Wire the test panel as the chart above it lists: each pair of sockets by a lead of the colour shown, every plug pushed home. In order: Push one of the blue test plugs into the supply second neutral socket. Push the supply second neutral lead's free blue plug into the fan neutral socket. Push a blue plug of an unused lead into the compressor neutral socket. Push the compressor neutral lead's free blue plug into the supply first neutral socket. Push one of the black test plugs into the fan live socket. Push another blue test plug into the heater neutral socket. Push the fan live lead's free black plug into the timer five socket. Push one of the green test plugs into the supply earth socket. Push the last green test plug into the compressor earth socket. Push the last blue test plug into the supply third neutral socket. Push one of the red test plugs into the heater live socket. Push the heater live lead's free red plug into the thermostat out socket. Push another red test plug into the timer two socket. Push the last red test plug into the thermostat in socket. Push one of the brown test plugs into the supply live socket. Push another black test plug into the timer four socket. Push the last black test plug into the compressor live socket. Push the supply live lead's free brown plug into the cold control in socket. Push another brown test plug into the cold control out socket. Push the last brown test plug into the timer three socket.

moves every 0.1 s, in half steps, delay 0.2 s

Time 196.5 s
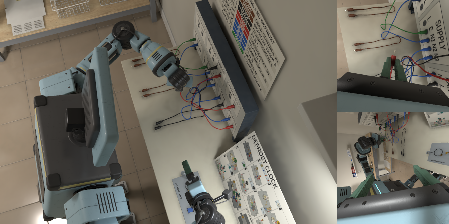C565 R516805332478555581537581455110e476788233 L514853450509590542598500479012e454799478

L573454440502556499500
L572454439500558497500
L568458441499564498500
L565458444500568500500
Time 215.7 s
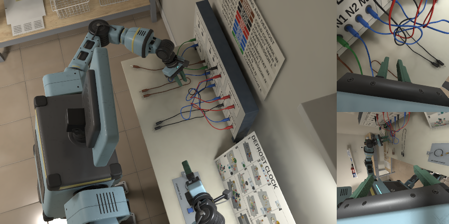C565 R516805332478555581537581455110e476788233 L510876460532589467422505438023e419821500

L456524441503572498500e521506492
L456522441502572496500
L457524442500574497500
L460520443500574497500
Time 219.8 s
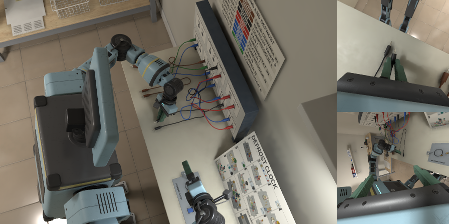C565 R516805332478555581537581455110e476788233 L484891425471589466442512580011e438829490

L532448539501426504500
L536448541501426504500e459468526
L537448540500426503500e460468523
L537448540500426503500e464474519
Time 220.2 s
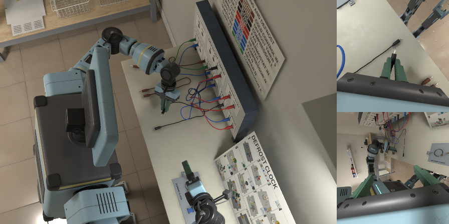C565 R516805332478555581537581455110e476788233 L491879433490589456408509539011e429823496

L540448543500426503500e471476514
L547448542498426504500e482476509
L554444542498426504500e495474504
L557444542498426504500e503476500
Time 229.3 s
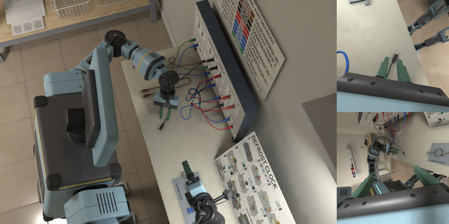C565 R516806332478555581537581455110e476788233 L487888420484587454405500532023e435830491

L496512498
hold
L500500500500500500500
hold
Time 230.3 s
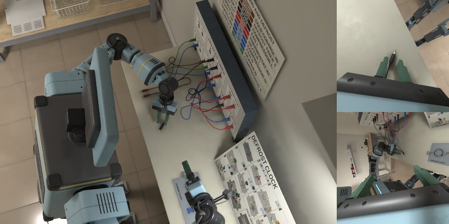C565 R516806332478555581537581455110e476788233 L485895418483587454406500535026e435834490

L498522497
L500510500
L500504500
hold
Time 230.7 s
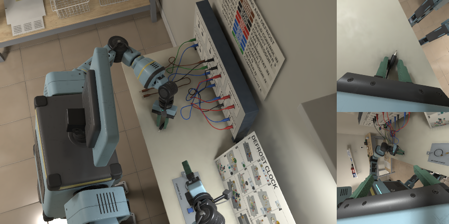C565 R516805332478555581537581455110e476788233 L485900417483587454406500535026e436837489

hold
L500502500500500500474
hold
hold
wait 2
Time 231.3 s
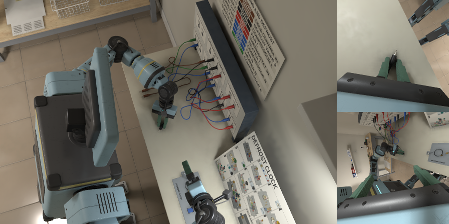C565 R516806332478555581537581455110e476788233 L485900417483587454406500535012e436837489

hold
hold
hold
hold
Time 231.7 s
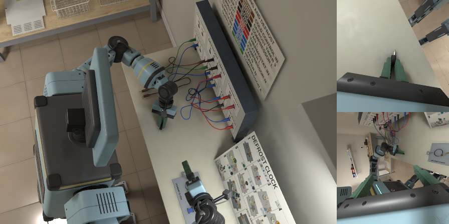C565 R516806332478555581537581455110e476788233 L485900417483587454406500535012e436837489

hold
hold
L500492500
L501480502500498500500
L507458510500492500500
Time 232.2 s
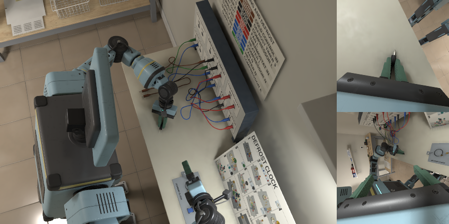C565 R516806332478555581537581455110e476788233 L485899417483587454406500535012e436836489

L514442522500482500500e486466518
L524432539500468500500
L532428553500458500500
L536428561500452500500
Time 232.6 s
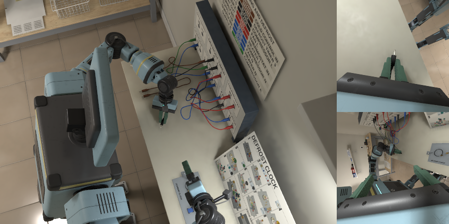C565 R516805332478555581537581455110e476788233 L488888422490587453402500521012e432830493

L538426564498448501500
L541426564498448501500
L540428567500448500500
L540436573500446500500e466468515
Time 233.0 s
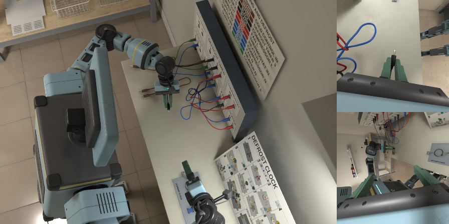C565 R516805332478555581537581455110e476788233 L496871436508587452401500483012e424823498

L539448578500442500500e470470513
L538468587500438500500e468480511
L539486596499434498500e472488509
L538496604499432498500
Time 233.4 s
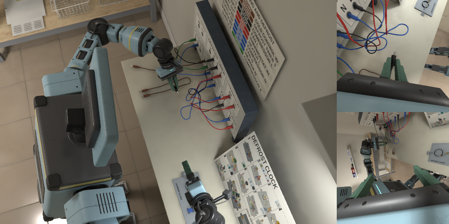C565 R516806332478555581537581455110e476788233 L505860454528587460419500442012e417817501

L536500605500432500500
L536504605500432500500
L536508605500430500500
L537518602500430500500
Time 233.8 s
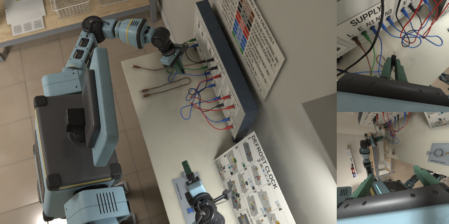C565 R516805332478555581537581455110e476788233 L513860477545587479458499409012e413816502

L538526597500432500500
L537532592502436499500e530502493
L536534581502444499500
L529534556500462500500
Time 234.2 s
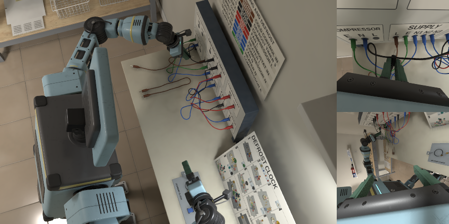C565 R516806332478555581537581455110e476788233 L520865499549587504509499400012e417817501

L523536530501480502500
L515530514501490502500
L510520503
L504510499
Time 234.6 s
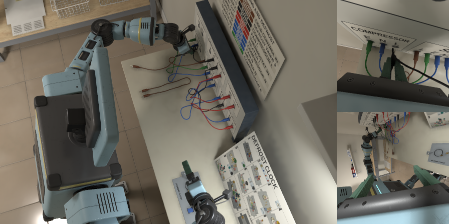C565 R516805332478555581537581455110e476788233 L525872508547587514529500404012e423819499

hold
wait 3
L502500499
hold
L504500499
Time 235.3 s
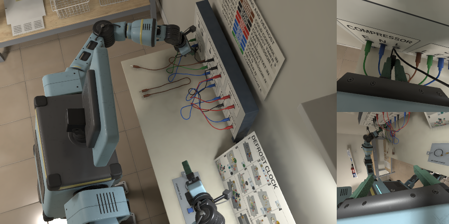C565 R516806332478555581537581455110e476788233 L526873508547587514529500404012e424820498

hold
L506500501
L508500501
L511500502
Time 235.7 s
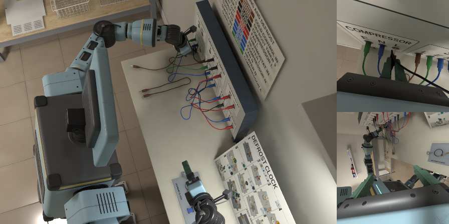C565 R516806332478555581537581455110e476788233 L527873508547587514529500404012e424820498

L512500503
L512500503
L512500503
L514500502
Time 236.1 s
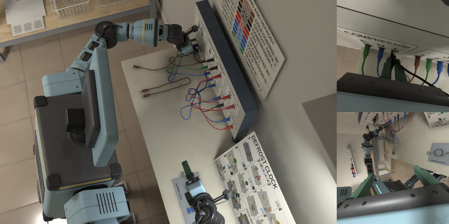C565 R516805332478555581537581455110e476788233 L529873509547587514529500404012e427820497

L515500504
L515500504
L518502504
L521502504
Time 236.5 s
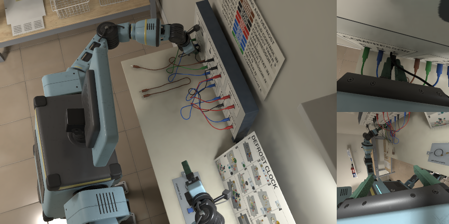C565 R516805332478555581537581455110e476788233 L530873509546588514529500404012e429820496

L521502504
L522502506
L526502505
L506504501502500499500
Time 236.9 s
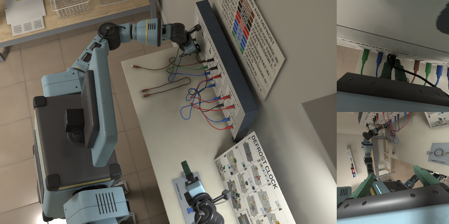C565 R515805332478555581537581455110e476788233 L531873509545588514529500404012e431820495

L506502501501500494500
hold
L507502500500500497500
hold
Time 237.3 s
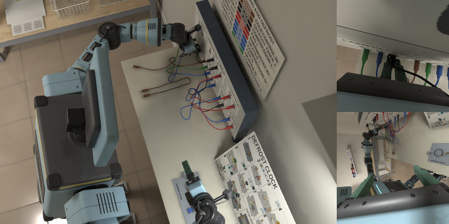C565 R516805332478555581537581455110e476788233 L531873509546588514529500404012e430820496

hold
L503502500500500500500
hold
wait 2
L500500500
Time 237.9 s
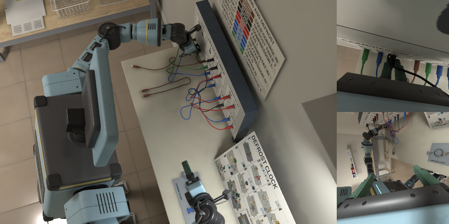C565 R516805332478555581537581455110e476788233 L531873509545588514529500404012e430820496

hold
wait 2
L500500500500500500511
hold
hold
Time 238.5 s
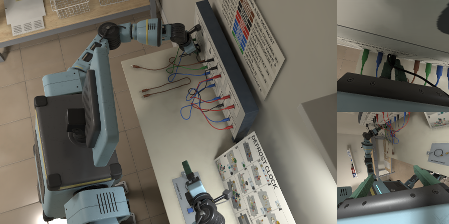C565 R516805332478555581537581455110e476788233 L531873509545588514529500404013e430820496

hold
hold
L501500502500500497500e496510501
L503500500501502494500e493524500
L500502500e496532498
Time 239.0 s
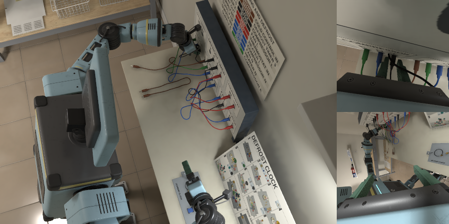C565 R516805332478555581537581455110e476788233 L531873509546588514529500404023e429821496

L500502500500500500500e498534494
L500502500e502532493
Le501532492
Le503532490
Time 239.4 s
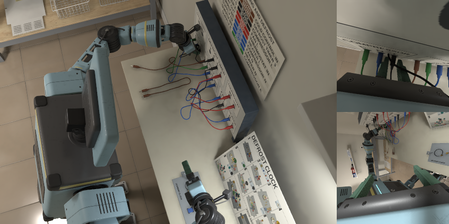C565 R516806332478555581537581455110e476788233 L531873509547587514528500404023e429828495

L500500500e503532488
L498502501e503534488
Le505534486
L500504500e508534484
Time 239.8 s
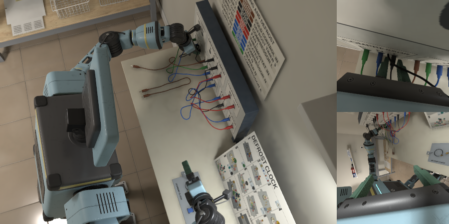C565 R516805332478555581537581455110e476788233 L531873510547587514528500404023e430835492

Le510532483
Le510534480
L500502500e512534479
Le513532478
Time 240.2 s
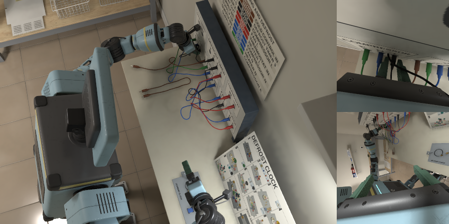C565 R516806332478555581537581455110e476788233 L532873509547587514528500404023e432843489

Le514532475
L498502501e515530474
Le516528471
Le517526470
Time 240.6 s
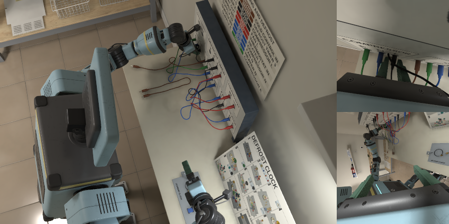C565 R516805332478555581537581455110e476788233 L532873510548587514528500404023e435850483

Le522524469
L499502498498498501500e520524467
Le522522466
L500500500500500500500e524518465
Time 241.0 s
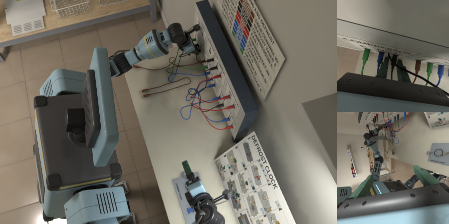C565 R516806332478555581537581455110e476788233 L531873510548587514528500404023e439855476

L500502500e524516465
L500502500e525514464
Le526512461
L502500499e527506462
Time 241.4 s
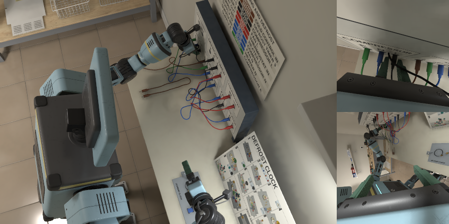C565 R516806332478555581537581455110e476788233 L531873510548587514528500404023e445859469

Le527504462
L500502500e527502462
Le527500462
L502500499e527496462
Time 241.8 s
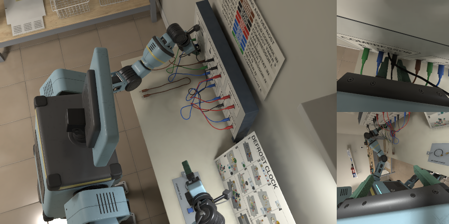C565 R516806332478555581537581455110e476788233 L531873510548587514528500404023e450860460

L500502497e527494462
Le528490464
Le526488465
Le526486468
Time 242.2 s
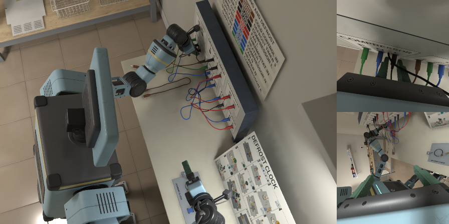C565 R516805332478555581537581455110e476788233 L531873509548587514529500404023e457859452

L495496496
L488492494
L471484494501496502500e499510486
L453476490500490500500
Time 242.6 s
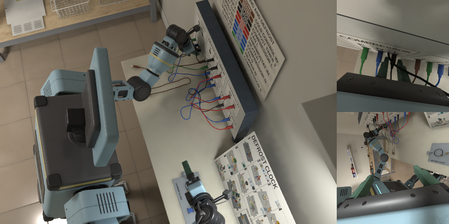C565 R516806332478555581537581455110e476788233 L531872509548587514529500404023e460858447

L441482492500472500500
L438494497498454501500
L434506499498438501500
L431514502500428503500
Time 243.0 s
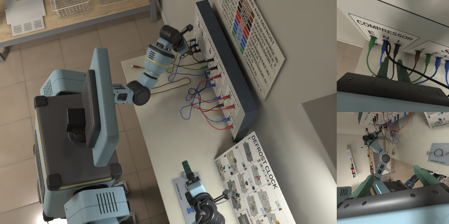C565 R516805332478555581537581455110e476788233 L520868507545587522543500410023e458864441

L431518502500426503500
L430518503501424502500
L431518502501424502500
L430520500501426502500
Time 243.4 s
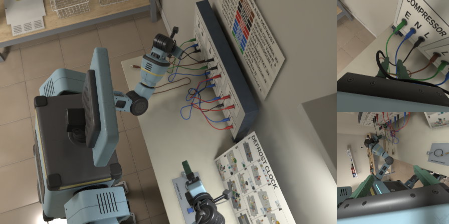C565 R516806332478555581537581455110e476788233 L505871507528587541583499444023e455869431

L430520500501426502500
L427522500500424503500
L430520497500424503500
L432524496500426503500e510490483
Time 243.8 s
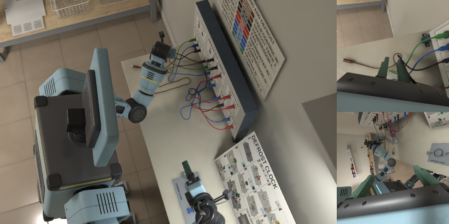C565 R516806332478555581537581455110e476788233 L489875507501587550600499498023e455871425

L433526498501426502500e512488489
L435528496501426502500
L435530496501426502500
L436528498500426500500
